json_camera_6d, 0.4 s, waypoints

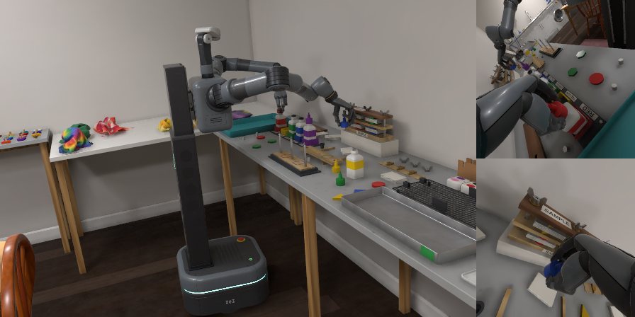R 511 -171 2191, 10 95 28, 99 -10 0, 28, tips 17 24 123, 25 68 124, 6 68 125, -14 43 56. L 246 -288 2675, 11 95 29, -9 -28 96, 28, tips 17 -24 123, 26 -70 125, 6 -69 124, -13 -40 64. Base. Camera 669, -10 -95 -29
{"right": {"position": [0.511, -0.171, 2.191], "rotation": [-0.027, -0.280, 0.960, 0.995, -0.103, -0.002], "gripper": 0.028, "thumb": [0.017, 0.024, 0.123], "index": [0.025, 0.068, 0.124], "middle": [0.006, 0.068, 0.125], "ring": [-0.014, 0.043, 0.056]}, "left": {"position": [0.246, -0.288, 2.675], "rotation": [-0.990, 0.127, -0.055, -0.089, -0.282, 0.955], "gripper": 0.028, "thumb": [0.017, -0.024, 0.123], "index": [0.026, -0.070, 0.125], "middle": [0.006, -0.069, 0.124], "ring": [-0.013, -0.040, 0.064]}, "base": [0.000, 0.000, 0.000]}

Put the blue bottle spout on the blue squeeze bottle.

{"right": {"position": [0.469, -0.212, 2.264], "rotation": [-0.597, -0.176, 0.782, 0.797, -0.245, 0.553], "gripper": 0.013, "thumb": [0.018, 0.039, 0.119], "index": [0.025, 0.061, 0.123], "middle": [0.006, 0.059, 0.122], "ring": [-0.013, 0.042, 0.056]}, "left": {"position": [0.247, -0.288, 2.675], "rotation": [-0.686, -0.143, 0.713, 0.720, -0.274, 0.637], "gripper": 0.013, "thumb": [0.018, -0.038, 0.119], "index": [0.025, -0.061, 0.123], "middle": [0.006, -0.062, 0.122], "ring": [-0.013, -0.040, 0.059]}, "base": [0.000, 0.000, 0.000]}
